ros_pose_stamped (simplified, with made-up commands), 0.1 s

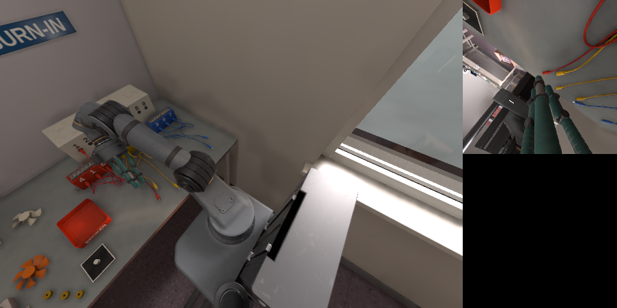R 476 95 89, -72 13 -68, 66 -15 -73, 24. Base. Camera -18 110 726, 33 -47 -82, -82 -58 0
pose: {position: {x: 0.4756, y: 0.0953, z: 0.0887}, orientation: {x: -0.713, y: -0.576, z: 0.260, w: 0.304}}
gripper: {position: 0.0241}
base: {forward: 0.0000, left: 0.0000, turn_left: 0.000}

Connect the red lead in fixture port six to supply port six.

pose: {position: {x: 0.4742, y: 0.0950, z: 0.0624}, orientation: {x: -0.669, y: -0.628, z: 0.274, w: 0.290}}
